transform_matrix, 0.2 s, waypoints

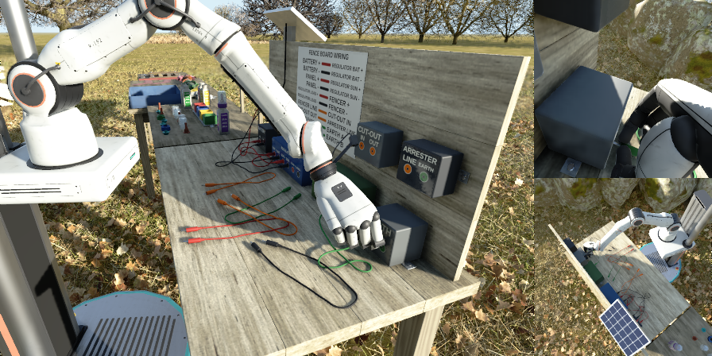R 807 -175 25, 34 13 -93, 27 -96 -3, 0, tips 22 53 154, 26 78 157, 9 64 89, -14 61 80, -31 59 72. Base. Camera 520 -806 495, 6 91 -42, 100 -7 0
matrix: 0.900 0.266 0.345 0.807 0.236 -0.964 0.126 -0.175 0.366 -0.032 -0.930 0.025; gripper: 0.000; thumb: 0.022 0.053 0.154; index: 0.026 0.078 0.157; middle: 0.009 0.064 0.089; ring: -0.014 0.061 0.080; little: -0.031 0.059 0.072
base: 0.000 0.000 0.000

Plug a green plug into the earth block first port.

matrix: 0.901 0.264 0.345 0.803 0.234 -0.964 0.126 -0.177 0.366 -0.033 -0.930 0.025; thumb: 0.029 0.076 0.142; index: 0.032 0.054 0.139; ring: -0.014 0.061 0.079; little: -0.031 0.059 0.071
